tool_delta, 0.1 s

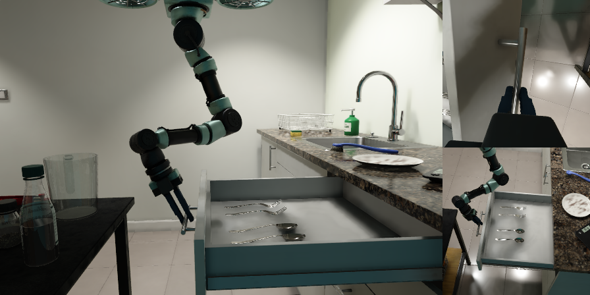R -102 306 809, 44 90 3, -90 44 -4, 12. Camera 340, 0 13 99, 100 2 0

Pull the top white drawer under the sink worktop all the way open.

R501500500499500500488
